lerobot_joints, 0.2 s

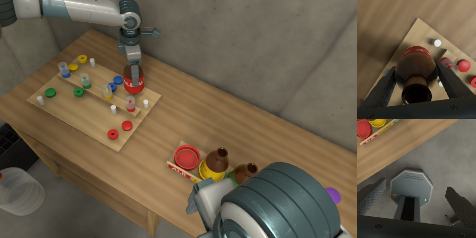R joints 104 18 -80 117 -72 96 -78, 442 -4 390, 0 0 -100, 0 -100 0, 128. L joints 73 84 -86 92 87 -77 3, 481 647 138, 0 0 -100, -10 -99 0, 79. Torso joints 801. Base. Camera 334 -6 848, 28 48 -83, 92 -37 10
{"right_j1.pos": 104.1, "right_j2.pos": 17.9, "right_j3.pos": -80.1, "right_j4.pos": 117.2, "right_j5.pos": -71.5, "right_j6.pos": 96.2, "right_j7.pos": -78.5, "right_grip.pos": 100, "left_j1.pos": 73.2, "left_j2.pos": 83.5, "left_j3.pos": -86.1, "left_j4.pos": 92.1, "left_j5.pos": 87.3, "left_j6.pos": -77.2, "left_j7.pos": 2.9, "left_grip.pos": 62, "t1.pos": 801.1, "forward.pos": 0.0, "left.pos": 0.0, "turn_left.pos": 0.0}

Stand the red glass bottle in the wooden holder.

{"right_j1.pos": 104.0, "right_j2.pos": 17.9, "right_j3.pos": -80.1, "right_j4.pos": 117.2, "right_j5.pos": -71.6, "right_j6.pos": 96.2, "right_j7.pos": -78.5, "right_grip.pos": 100, "left_j1.pos": 73.7, "left_j2.pos": 83.7, "left_j3.pos": -85.5, "left_j4.pos": 92.3, "left_j5.pos": 87.5, "left_j6.pos": -78.2, "left_j7.pos": 2.8, "left_grip.pos": 54, "t1.pos": 801.3, "forward.pos": -0.2, "left.pos": 0.0, "turn_left.pos": 0.0}
